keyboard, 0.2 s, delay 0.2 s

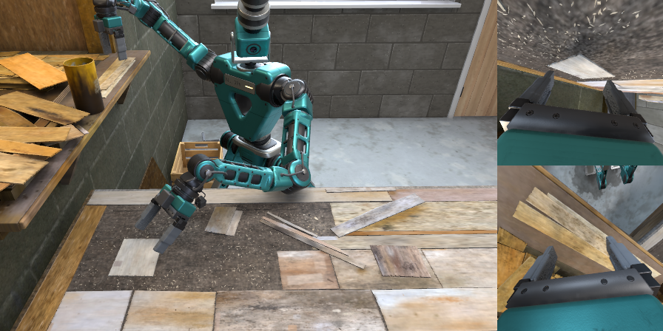R -466 369 1282, 0 100 0, 72 0 -70, 94. L -242 638 663, -60 63 -48, 62 -1 -78, 94. Camera 679, 0 55 84, 100 0 0

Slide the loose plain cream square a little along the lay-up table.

-
